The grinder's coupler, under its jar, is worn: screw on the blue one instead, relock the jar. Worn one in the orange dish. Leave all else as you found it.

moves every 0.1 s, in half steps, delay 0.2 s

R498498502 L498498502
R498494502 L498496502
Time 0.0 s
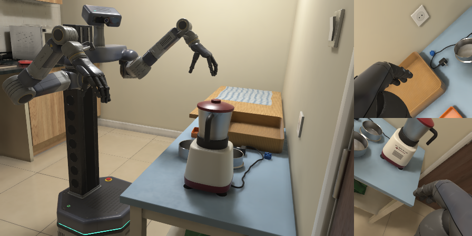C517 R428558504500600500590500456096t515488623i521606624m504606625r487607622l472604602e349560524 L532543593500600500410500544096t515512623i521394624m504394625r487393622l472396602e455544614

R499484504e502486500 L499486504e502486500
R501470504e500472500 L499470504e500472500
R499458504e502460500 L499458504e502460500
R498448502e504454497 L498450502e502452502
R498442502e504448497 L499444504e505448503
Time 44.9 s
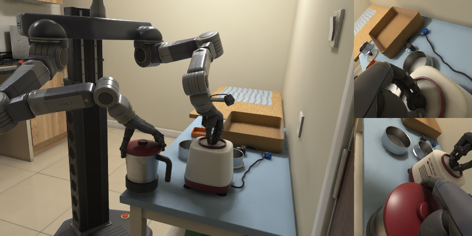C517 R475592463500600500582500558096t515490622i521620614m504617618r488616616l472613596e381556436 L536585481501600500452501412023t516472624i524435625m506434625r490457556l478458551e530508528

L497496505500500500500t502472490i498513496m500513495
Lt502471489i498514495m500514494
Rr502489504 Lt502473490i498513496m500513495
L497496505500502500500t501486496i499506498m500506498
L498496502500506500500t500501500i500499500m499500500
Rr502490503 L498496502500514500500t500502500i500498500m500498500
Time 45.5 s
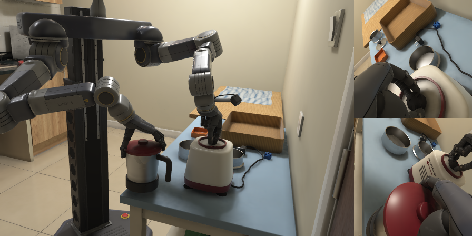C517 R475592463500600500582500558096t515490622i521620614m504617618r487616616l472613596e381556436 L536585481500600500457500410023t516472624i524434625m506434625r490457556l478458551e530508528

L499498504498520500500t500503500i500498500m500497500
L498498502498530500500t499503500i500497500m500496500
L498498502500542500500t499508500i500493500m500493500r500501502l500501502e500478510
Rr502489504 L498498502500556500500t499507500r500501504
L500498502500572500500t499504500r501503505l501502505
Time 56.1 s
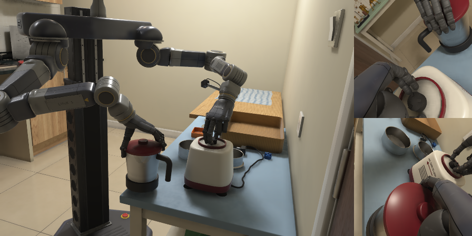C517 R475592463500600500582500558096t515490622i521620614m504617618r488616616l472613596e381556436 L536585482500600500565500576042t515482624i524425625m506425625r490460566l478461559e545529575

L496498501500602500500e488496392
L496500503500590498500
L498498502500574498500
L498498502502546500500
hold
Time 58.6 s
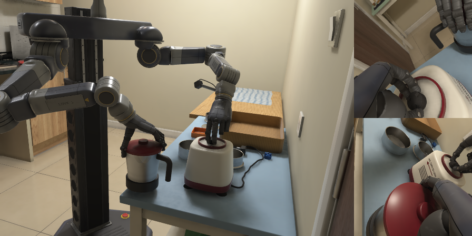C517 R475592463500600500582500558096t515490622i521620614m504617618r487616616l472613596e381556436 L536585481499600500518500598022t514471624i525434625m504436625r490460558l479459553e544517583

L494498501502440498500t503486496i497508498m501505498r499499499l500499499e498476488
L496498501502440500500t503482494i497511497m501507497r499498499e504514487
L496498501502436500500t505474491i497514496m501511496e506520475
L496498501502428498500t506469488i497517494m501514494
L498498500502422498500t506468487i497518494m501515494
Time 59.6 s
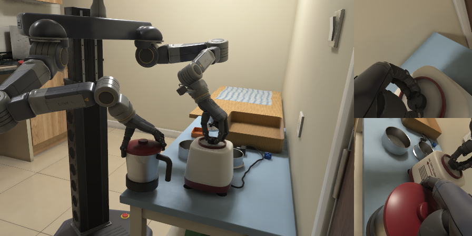C517 R475592463500600500582500558096t515490622i521620614m504617618r487616616l472613596e381556436 L535585481499600499406500535022t514471624i525434625m506435625r490457556l478458551e544515560

L500498500502402500500t504479493i496513496m500510496e472512407
L498498500502410498500t504480494e468486418
L498498502504422497500t504481494m501509497e466466431
L500496502504440499500t504480493i497514495m501509496e471470448
L500492500502458500500t503478492i497515495m501510496e478476467
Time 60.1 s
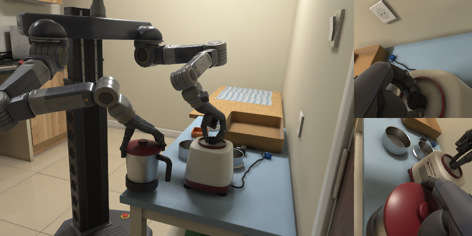C517 R475592463500600500582500558096t515490622i521620614m504617618r487616616l472613596e381556436 L535585481500600499412500453022t516471624i524433625m505435625r490457556l478458551e537514539

L500488502500478500500t502475491i497517494m501511495e485476480
L500484502t503471489i497519494m500513494e490478491
L498488502t503473490i497518494m500512495
L498494502500500500500t502480494i497515496m500509497
hold
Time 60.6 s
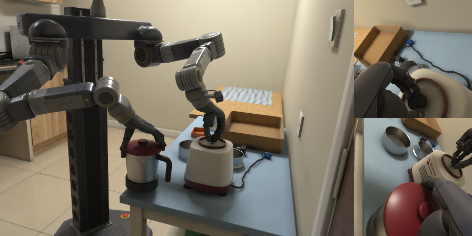C517 R475592463500600500582500558096t515490622i521620614m504617618r487616616l472613596e381556436 L535583481500600500423500436022t516471624i524433625m505435625r490457556l478458551e534508535

Lt501481494i498514496m501508497
Lt501482495m501507497
Lt501483495i498513496m501506497
Lt501484495i497512496
L498500500
Lt502483495i497513496m501507497
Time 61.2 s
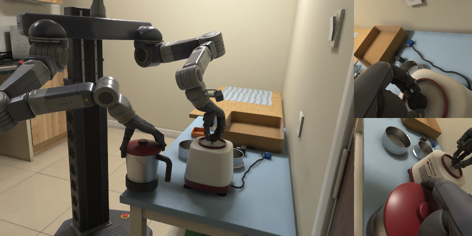C517 R475592463500600500582500558096t515490622i521620614m504617618r487616616l472613596e381556436 L535583481500600500423500436023t515472624i524433625m506436625r490457556l478458551e534509535

Lt502479494i498514496m501508497
Lt502477492i498515495m500509496
hold
L499492504t502478493m500508497e498490500
L499480504t503480494i497514496e492470499
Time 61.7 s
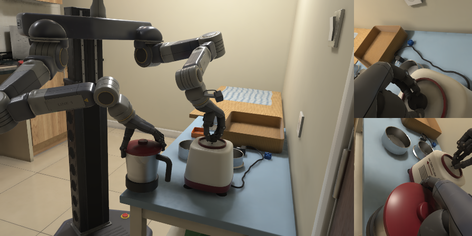C517 R475592463500600500582500558096t515490622i521620614m504617618r487616616l472613596e381556436 L535583481500600500423500436022t515472624i524433625m506436625r490457556l478458551e534509534

L498476523500498500500t503481494i497513496m500507497e496462513
L498482561500494500500
L499490593500490500500t502482494
L499496604500488500500t502482495
L497502606500488500500t503479494m500508497
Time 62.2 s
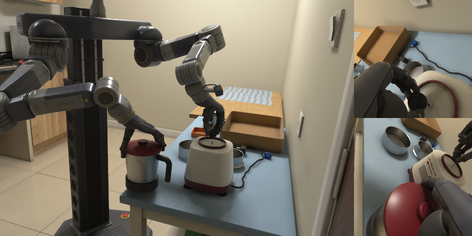C517 R475592463500600500582500558096t515490622i521620614m504617618r487616616l472613596e381556436 L535579489500600500425500434023t515472624i523433625m506436624r490457556l478458551e536501543

Rr503490504 L497506604500490500500t503477492i498515495m500509496e530522584
L497510602500490500500t503474491i498516495m500510496e531544590
L497516602502488500500e523544587
Rr502493502 L497520602502488500500e512536585
L496522600500490500500e505528590
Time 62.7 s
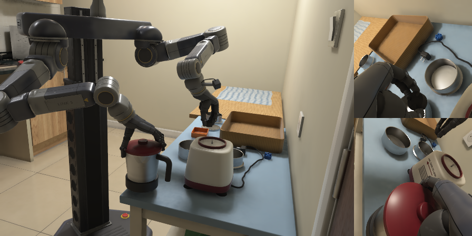C517 R475592463500600500582500558096t515490622i521620614m504617618r488616617l472613596e381556436 L534581518500600499432500427022t515472624i523433625m506436624r490457556l478458551e543506567

L496524598500490500500e496514588
Rr503489504 L496526598502490500500e490504587
L496526600502490500500e480494584
L496526600500490500500t502477492i498515495m501509496e471480582
Rr502491503 L496524598500490500500t502480494i499514496m501508497e465478583
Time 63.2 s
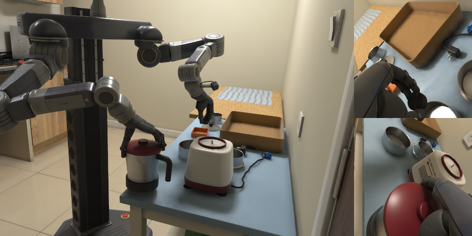C517 R475592463500600500582500558096t515490622i521620614m504617618r488616616l472613596e381556436 L534588545500600500440500420022t515472624i523433625m506436624r490457556l478458551e541509592

L496524600500488500500t502479493
L496526600502488500500t502480494m500508497e450502591
L496524598502490500500t503479494
L496526598500490500500t504476492i497516495m499510496
L498530598500490500500t503479493i497514496m499508497
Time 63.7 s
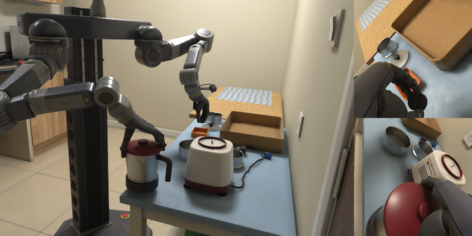C517 R475592463500600500582500558096t515490622i521620614m504617618r487616616l472613596e381556436 L533595572500600500448500414022t514472624i524434625m507435625r490457556l478458551e527507616

L497536590500490500500t504477492i497515495m500509496e441492550
L497546580502492500500t504475492i497516495m500510496
L497548565502494500500
L498542549500494498500
L497528533
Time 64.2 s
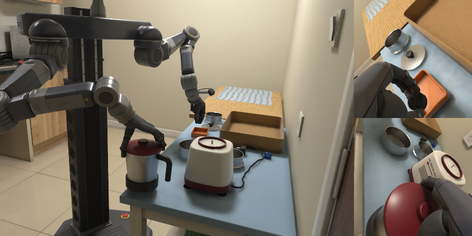C517 R475592463500600500582500558096t515490622i521620614m504617618r487616616l472613596e381556436 L532606595499600500455500411022t515472624i523433625m506436625r490457556l478458551e512506630

Lt503479493i498515496m500508497
Lt502485496i498512497m500506498
L498498498m500505498
L498500500t502486496i498511496
L498510502
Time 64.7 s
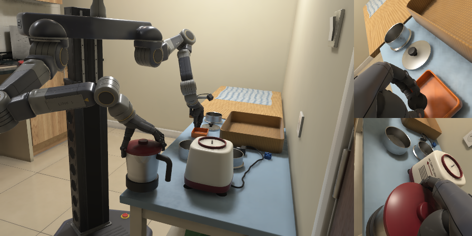C517 R475592463500600500582500558096t515490622i521620614m504617618r487616616l472613596e381556436 L532611601500600500457500410023t515472624i523433626m506435625r490457556l478458551e510508633

L498530502e515524495
L498542502t503483495i499512497
L500542500m500506498
L498532500t502482495
L498524500
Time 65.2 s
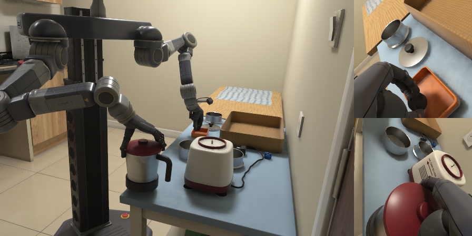C517 R475592463500600500582500558096t515490622i521620614m504617618r487616616l472613596e381556436 L532618601500600500457500410023t515472624i523433625m506436625r490457556l478458551e513515632

L498514500
L498506500
hold
Lt503481495i498513496
Lt503479493i498514495m500508497
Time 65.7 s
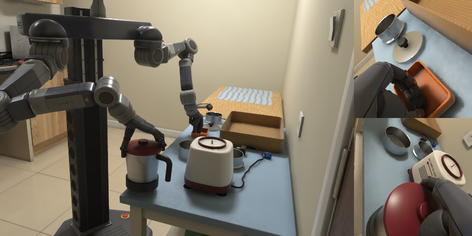C517 R475592463500600500582500558096t515490622i521620614m504617618r487616616l472613596e381556436 L533622601500600500457500410023t514472624i524434625m506436625r490457556l478458551e514519632

Lt502488497i499508498m500504499
Lt500499500i500501500m500501500
Lt500501500i500498500m500498500
Lt500502500i500497500m500497500
Lt500503500i500496500m500496500
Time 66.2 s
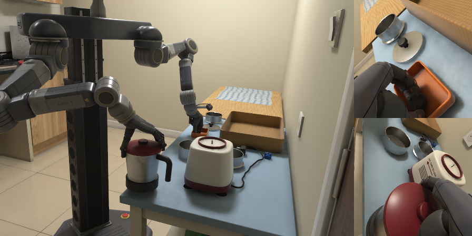C517 R475592463500600500582500558096t515490622i521620614m504617618r487616616l472613596e381556436 L532623601500600500457500410025t514474624i524433625m506435625r490457556l478458551e514519632

hold
Li500499500
hold
L498492500
L498478500
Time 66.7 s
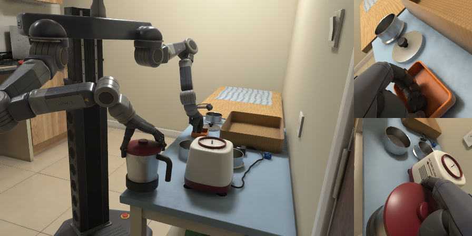C517 R475592463500600500582500558096t515490622i521620614m504617618r487616616l472613596e381556436 L533623601500600500457500410031t514476624i524429625m506431625r490457556l478458551e514519632

L498464502m500499500r500500503l501502502e496466499
L498452500r500501503l500501503
L511438490t501500500m500499500r501503505l501502506
L530426475m500499500r500502505l500501504
L550430457500504500500r500500504
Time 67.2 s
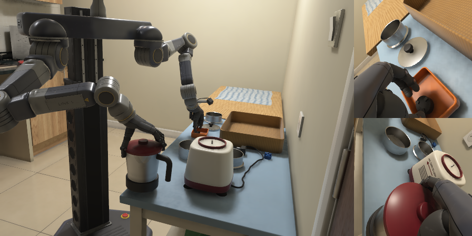C517 R475592463500600500582500558096t515490622i521620614m504617618r487616616l472613596e381556436 L534612600500600500457500410032t514477624i524429625m506430625r490459559l478459554e512510632

L566446444500512500500r500500504l500500502
L577466437500522500500r500500502e537502469
L580486434500530500500r500500502l500500502e541516469
L580498434500536500500e543516465
L580500434500540500500r500500501e542510459
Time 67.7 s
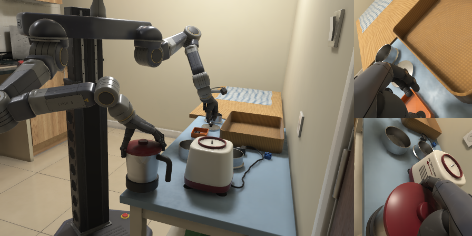C517 R475592463500600500582500558096t515490622i521620614m504617618r487616616l472613596e381556436 L552600585500600500444500417033t515477624i524429625m506429625r490460565l478460558e519505624

L582498432500540498500l501501501e538508461
L582500432498538498500e536510460
L582500432498538498500e534510458
L582500432500538498500e532514460
L580498434500538498500e530514459
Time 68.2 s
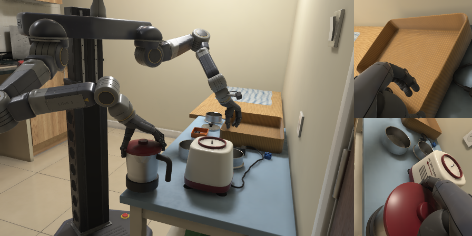C517 R475592463500600500582500558096t515490622i521620614m504617618r487616616l472613596e381556436 L575600566500600500418500443033t515477624i524429625m506429625r490460566l479461560e530507613

L580498434500538500500e528516459
L582500434500540500500e527520457
L582500432498540498500e527524455
L575498439498538498500e522520460
L559498452500538498500
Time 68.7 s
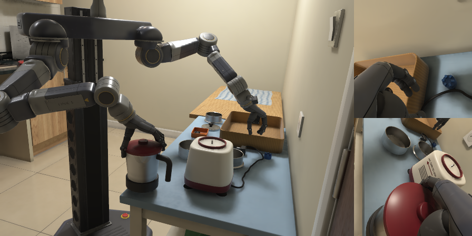C517 R475592463500600500582500558096t515490622i521620614m504617618r487616616l472613596e381556436 L598601548499600500403499476033t515477624i524429625m506429625r490460566l479461560e537512602

L539498469500544498500
L516500487498554498500
L500498502498558498500e487508533
L495498505498558498500
L496498503500558500500
